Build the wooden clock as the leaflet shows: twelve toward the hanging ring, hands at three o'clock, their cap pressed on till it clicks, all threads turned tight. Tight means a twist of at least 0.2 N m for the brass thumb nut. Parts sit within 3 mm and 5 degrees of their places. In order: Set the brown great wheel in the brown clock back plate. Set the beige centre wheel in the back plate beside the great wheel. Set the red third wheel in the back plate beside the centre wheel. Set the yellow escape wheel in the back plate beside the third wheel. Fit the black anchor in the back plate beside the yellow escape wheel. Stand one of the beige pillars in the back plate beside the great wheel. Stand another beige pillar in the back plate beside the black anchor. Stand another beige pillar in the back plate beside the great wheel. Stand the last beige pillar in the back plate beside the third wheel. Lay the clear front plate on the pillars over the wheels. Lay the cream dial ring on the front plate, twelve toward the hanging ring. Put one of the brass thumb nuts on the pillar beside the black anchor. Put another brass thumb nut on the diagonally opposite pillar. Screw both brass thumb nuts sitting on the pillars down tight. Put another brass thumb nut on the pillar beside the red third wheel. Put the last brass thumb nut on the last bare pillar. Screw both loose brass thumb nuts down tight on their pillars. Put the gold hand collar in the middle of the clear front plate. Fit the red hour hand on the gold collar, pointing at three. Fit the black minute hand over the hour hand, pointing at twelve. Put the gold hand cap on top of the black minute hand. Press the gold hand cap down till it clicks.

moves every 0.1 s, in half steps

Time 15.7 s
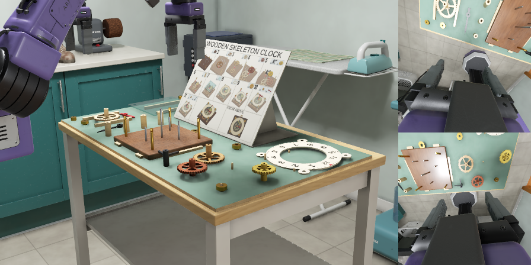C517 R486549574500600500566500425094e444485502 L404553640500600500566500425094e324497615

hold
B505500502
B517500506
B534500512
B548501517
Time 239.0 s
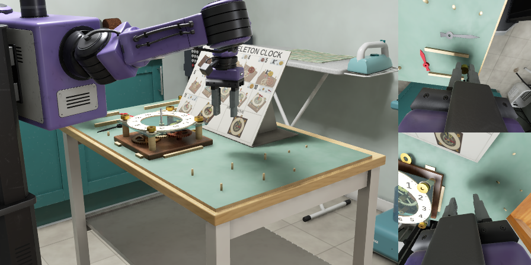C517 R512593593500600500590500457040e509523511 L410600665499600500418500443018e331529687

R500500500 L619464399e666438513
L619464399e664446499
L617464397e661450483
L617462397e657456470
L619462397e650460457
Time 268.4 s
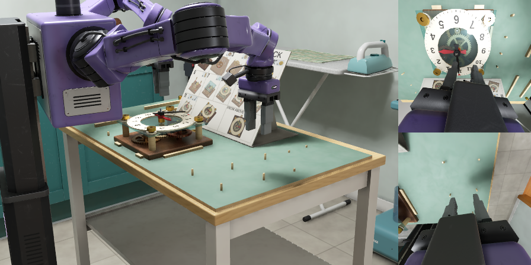C517 R530593554500600500567500425040e496523479 L466584627500600499457501590034e426513698

L508504615500456502500
L508514634500456502500e399542551
L508518644500456500500e393552549
L507520648500456500500e395558542
L508522650502456500500
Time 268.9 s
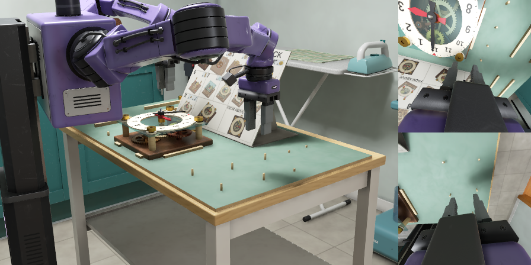C517 R530593554500600500567500425040e496523479 L468586649500600499435501576034e407520707

L508522650502456501500
L508522650502456501500
L508522650502456501500
L508522650502456500500
L508522650502456500500
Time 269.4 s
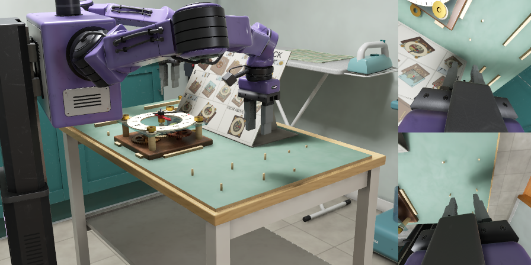C517 R530593554500600500567500425040e496523479 L470590680500600499414500552034e392528710

L508520650502456500500
L508520650502456501500
L510520650502456501500
L510520650502456501500
L510522650502456500500e509510502
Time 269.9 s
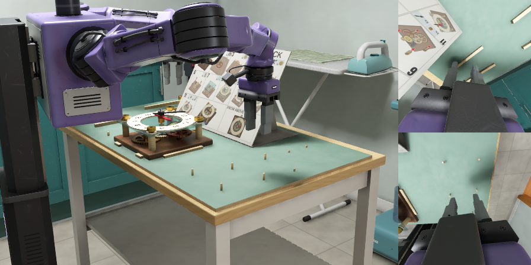C517 R530593554500600500567500425040e496523479 L471594708499600499403500525034e388532710

L510520650502456500500
L510520650502456500503
L510520650502456500500
L510522650502456500500
L510522650502454500500
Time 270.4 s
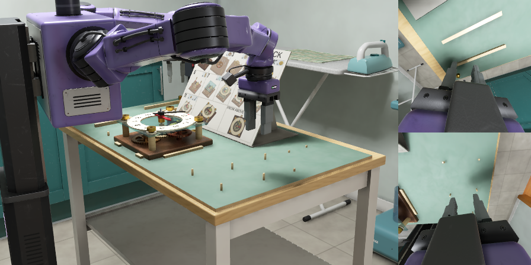C517 R530593554500600500567500425040e496523479 L473598733500600499400499499037e393532711

L510528644502454500500
L509542623502456500500
L509558595504460499500
L506562560504468499500
L504558532504476499500e531528499
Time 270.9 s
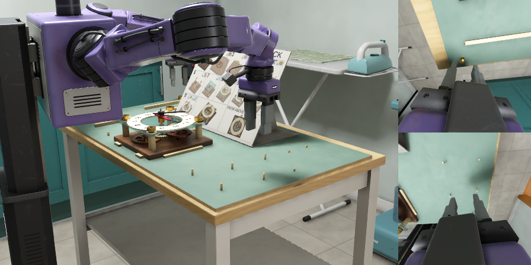C517 R530593554500600500567500425040e496523479 L474607756499600499405499470037e406534710

L503538514
L501522504
hold
hold
hold
hold
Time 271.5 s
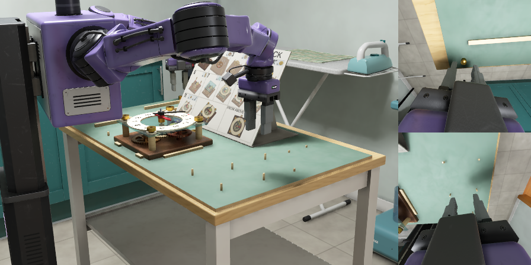C517 R530593554500600500567500425040e496522479 L474611757500600500406500466037e408536710

hold
L502508500
L504518499
L504532499
L504542499
L502544500
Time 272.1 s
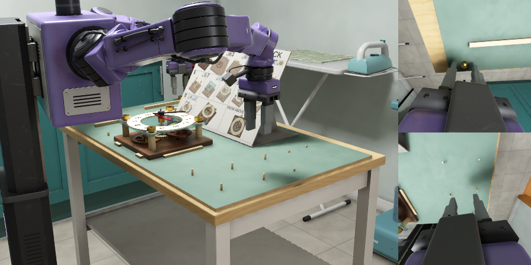C517 R530593554500600500567500425040e496522479 L475616757500600500406500466037e409538709

L500538500
L500524500
hold
hold
hold
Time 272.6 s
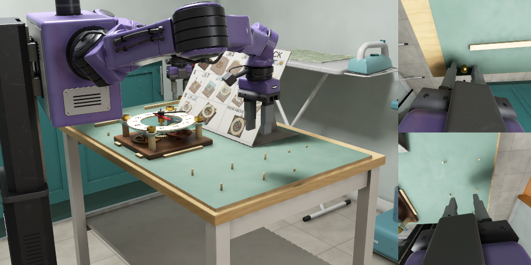C517 R530593554500600500567500425040e496522479 L475620757500600500406500466037e411539709

L500500500500500500463
hold
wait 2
L500498500
L500486500
L500468498
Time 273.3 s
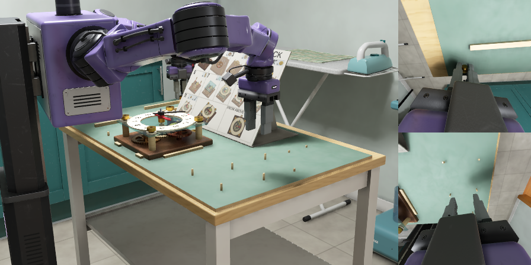C517 R530593554500600500567500425040e496522479 L475619757500600500406500466015e411539709

L500438490
L498416474
L496412441
L493422405
L490442375e423480506
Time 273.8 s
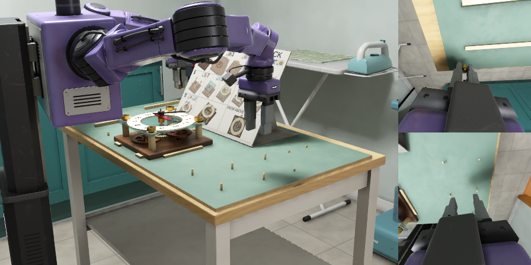C517 R530593554500600500567500425040e496522479 L475606751500600500406500466015e403533710

L490458358e427492503
L488470351e435500502
L490474348e449502500
L489476346
L489476346
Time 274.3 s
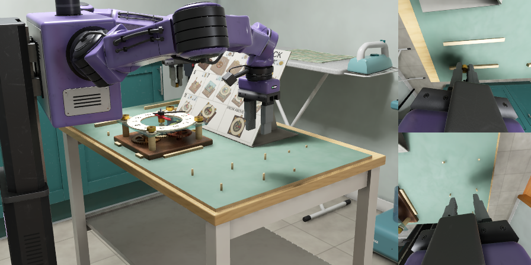C517 R530593554500600500567500425040e496522479 L473599723500600501406501466015e391532710

L489478346
L489478346
L489478346
L487478347
L487476347
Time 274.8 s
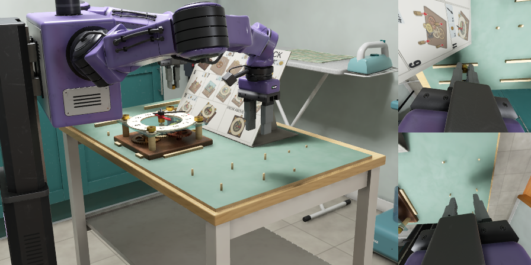C517 R530593554500600500567500425040e496522479 L471595695500600501406501466015e389530710

L487476345e538470495
L487478345e546468495
L489478346
L489478346
L489478346
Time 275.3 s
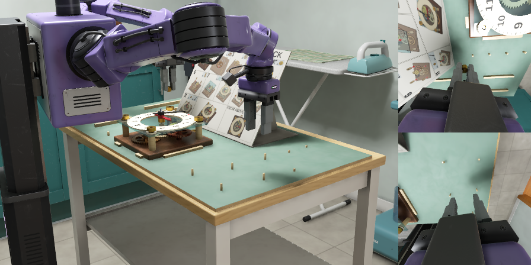C517 R530593554500600500567500425040e496522479 L469591669500600501406500466015e398523709

L489478344
L487478345e595434458
L487476345e602436446
L487476347e604438436
L489478354e600440428
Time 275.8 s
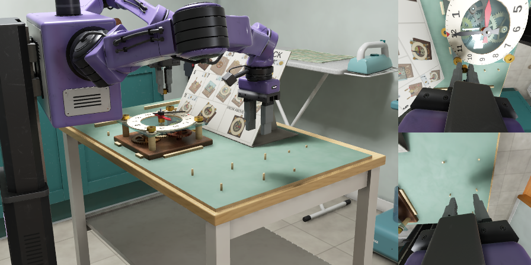C517 R530593554500600500567500425040e496523479 L467586638500600501406500466015e416510701

L490484367e591448426
L491498397
L493512430
L497516462
hold
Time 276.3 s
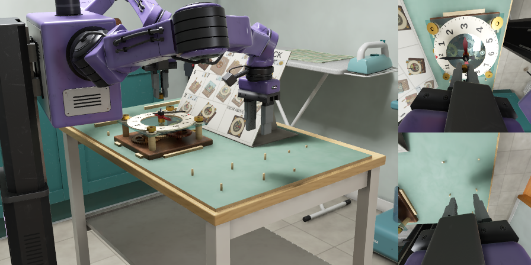C517 R530593554500600500567500425040e496522479 L466585619500600500406500466015e429503690

hold
hold
hold
hold
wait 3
L500510500
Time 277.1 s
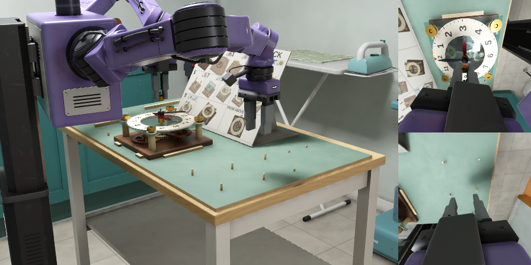C517 R530593554500600500567500425040e496522479 L466586618500600500406500466015e430503689

L498520499
L498530499
L498532499
L500530498
L500524498
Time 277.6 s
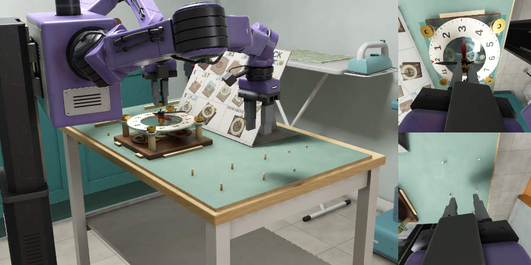C517 R530593554500600500567500425040e496522479 L465591618500600500406500466015e432505689

L500520500
L500516500
hold
hold
L500502500
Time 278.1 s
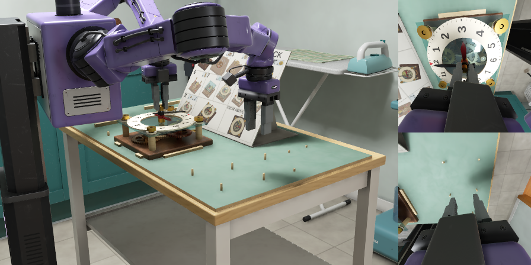C517 R530593554500600500567500425040e496522479 L465594618500600500406500466015e434506688

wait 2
L500504500
L500506500e503508503
L500508500e505510503
L500508500
L500510500
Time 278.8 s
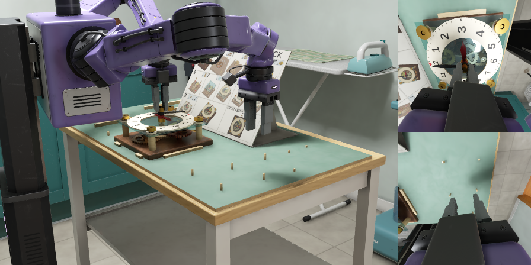C517 R530593554500600500567500425040e496522479 L465595618500600500406500466015e434507689

L500512500
L500516500
L500518500
L500520500
L500522502
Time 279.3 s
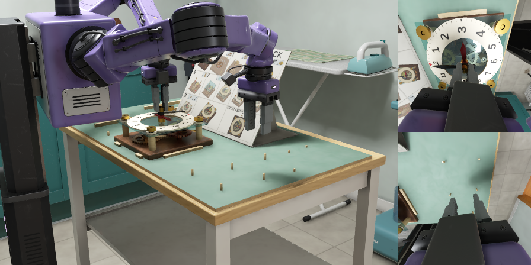C517 R530593554500600500567500425040e496522479 L466595618500600500406500466015e434507689

hold
L499516502
L499506502
L499496502
hold
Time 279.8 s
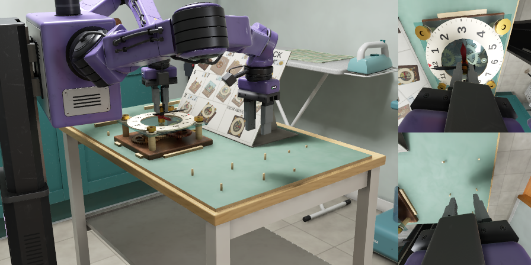C517 R530593554500600500567500425040e496523479 L466596618500600500406500466015e435508689

hold
hold
L500496500
hold
hold
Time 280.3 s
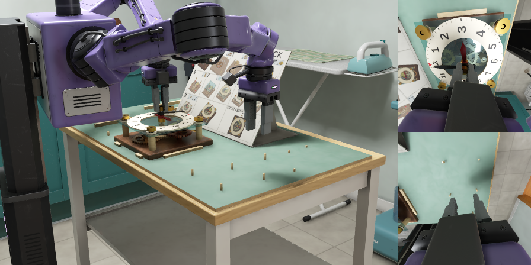C517 R530593554500600500567500425040e496522479 L466595618500600500406500466015e434507689

L500500500500500500512
hold
hold
hold
L498496500
L498480500
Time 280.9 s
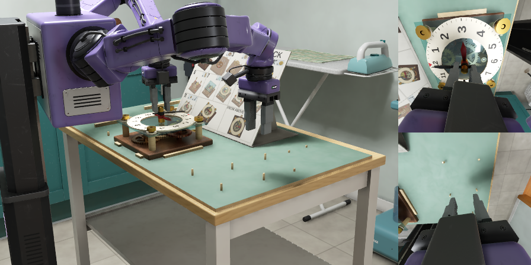C517 R530593554500600500567500425040e496522479 L466595618500600500406500466027e434507689

L500464500
L500464500
hold
hold
hold
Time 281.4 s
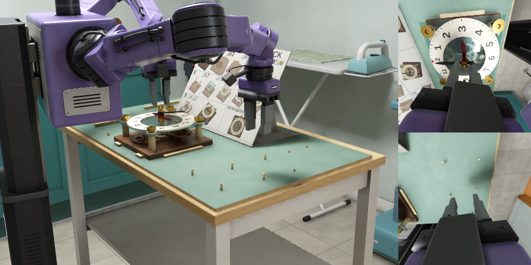C517 R530593554500600500567500425040e496522479 L465590618500600500406500466027e432504689

hold
L500500500500500500473
hold
hold
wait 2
L500504500
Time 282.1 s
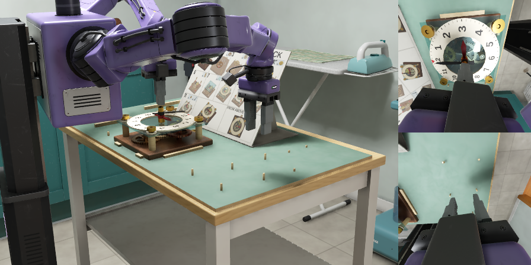C517 R530593554500600500567500425040e496522479 L465590618500600500406500466000e432504689

L500510500e506510501
L500514500e508512500
L500514500e507512502
L500512500
L500514500
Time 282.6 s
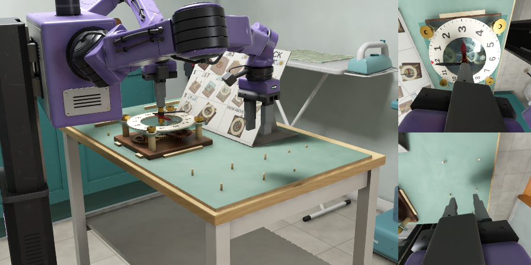C517 R530593554500600500567500425040e496523479 L466592618500600500406500466000e433506689

L500518500
L500522500
hold
hold
hold
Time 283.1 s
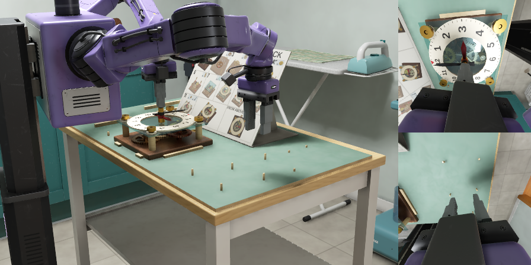C517 R530593554500600500567500425040e496523479 L466592618501600500406501466000e433506689

hold
L500504500
L500490500
L500488500
hold
L498490500
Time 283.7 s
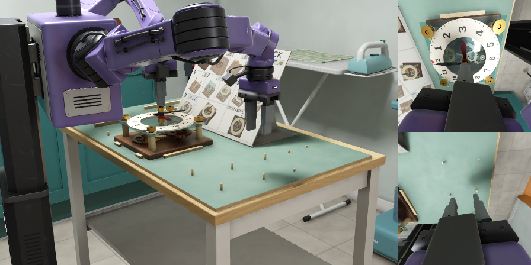C517 R531593554500600500567500425040e496523479 L466591618500600500406500466000e432505689

hold
hold
L500500500
L500500500500500500527
hold
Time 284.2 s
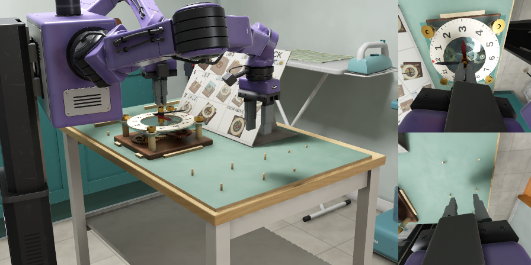C517 R530593554500600500567500425040e496523479 L466590618500600500406500466022e432505689

L500504500
L500518500
L500532500
L500530500
hold
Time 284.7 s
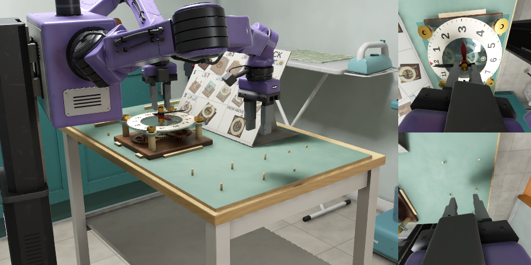C517 R530593554500600500567500425040e496523479 L466594618500600500406500466027e433506688

hold
hold
L500502500
L500502500500500500473e503508503
hold
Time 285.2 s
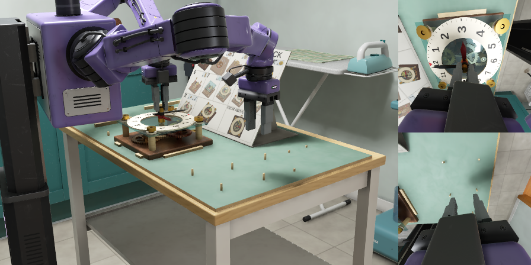C517 R530593554500600500567500425040e496523479 L465595618500600500406500466015e434506688

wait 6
L500498500
L500496500
hold
hold
hold
hold
hold
L500500500
hold
hold
hold
